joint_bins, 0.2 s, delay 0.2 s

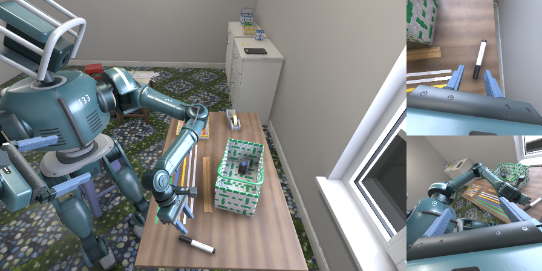R joints 65 31 -25 102 -56 89 -7, 383 -68 439, -27 89 -36, 92 13 -38, 110. L joints 77 30 -91 99 -127 89 98, 521 138 98, 37 21 -91, 46 -89 -1, 46. Torso joints 344. Camera 821 -81 770, -56 54 -63, 69 72 1

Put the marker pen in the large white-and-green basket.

128 128 128 128 128 128 128 255 128 128 128 128 128 128 128 106 128
